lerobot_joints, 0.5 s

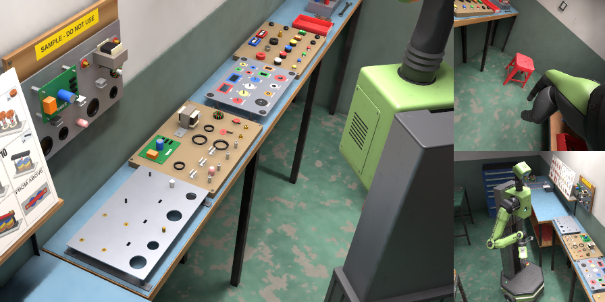R joints -12 33 142 -108 61, 353 -310 87, 0 0 -100, 67 -74 0, 14, tips 15 26 125, 15 67 125, 6 44 75, -10 40 67. Torso joints 721. Base. Camera -660 607 1011, 73 -27 -63, -28 -96 8
{"j1.pos": -11.8, "j2.pos": 32.5, "j3.pos": 141.5, "j4.pos": -107.5, "j5.pos": 61.2, "grip.pos": 15, "thumb_x.pos": 15.2, "thumb_y.pos": 26.1, "thumb_z.pos": 124.5, "index_x.pos": 15.2, "index_y.pos": 66.8, "index_z.pos": 125.1, "middle_x.pos": 6.1, "middle_y.pos": 43.8, "middle_z.pos": 74.7, "ring_x.pos": -10.0, "ring_y.pos": 40.2, "ring_z.pos": 66.5, "t1.pos": 721.1, "forward.pos": 0.0, "left.pos": 0.0, "turn_left.pos": 0.0}

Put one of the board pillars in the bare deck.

{"j1.pos": -12.0, "j2.pos": 32.6, "j3.pos": 141.6, "j4.pos": -107.4, "j5.pos": 61.3, "grip.pos": 15, "thumb_x.pos": 15.3, "thumb_y.pos": 26.1, "thumb_z.pos": 124.6, "index_x.pos": 14.9, "index_y.pos": 67.2, "index_z.pos": 125.1, "middle_x.pos": 6.0, "middle_y.pos": 43.7, "middle_z.pos": 74.7, "ring_x.pos": -10.0, "ring_y.pos": 40.2, "ring_z.pos": 66.6, "t1.pos": 721.1, "forward.pos": -0.5, "left.pos": 0.0, "turn_left.pos": 6.6}
